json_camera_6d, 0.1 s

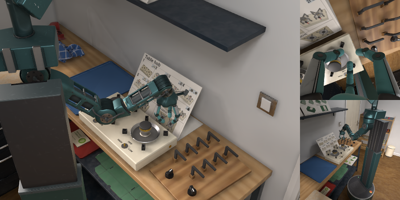R 86 86 1723, 8 82 56, -21 56 -80, 36, tips 0 -27 152, 23 13 152, -23 13 152. Base. Camera 1343, 0 -78 -63
{"arm": {"position": [0.086, 0.086, 1.723], "rotation": [0.973, 0.052, -0.223, -0.212, 0.565, -0.798], "gripper": 0.036, "thumb": [0.000, -0.027, 0.152], "index": [0.023, 0.013, 0.152], "middle": [-0.023, 0.013, 0.152]}, "base": [0.000, 0.000, 0.000]}

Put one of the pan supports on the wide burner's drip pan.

{"arm": {"position": [0.100, 0.116, 1.692], "rotation": [0.987, -0.163, 0.007, 0.087, 0.489, -0.868], "gripper": 0.037, "thumb": [0.000, -0.027, 0.152], "index": [0.023, 0.013, 0.152], "middle": [-0.023, 0.014, 0.152]}, "base": [0.000, 0.000, 0.000]}
